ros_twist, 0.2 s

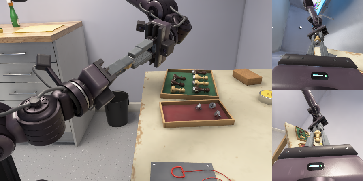R 442 286 194, -13 98 16, 72 -2 69, 26. L 439 324 199, 14 -98 -16, -25 12 -96, 19. Camera 803 -10 350, -67 61 -43, 69 72 -5

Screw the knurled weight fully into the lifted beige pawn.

right_twist: {linear: {x: 0.000, y: -0.004, z: 0.000}, angular: {x: -0.28, y: 2.00, z: 0.33}}
right_gripper: {position: 0.000}
left_twist: {linear: {x: 0.003, y: -0.001, z: 0.000}, angular: {x: 0.26, y: -2.02, z: -0.32}}
left_gripper: {position: 0.013}
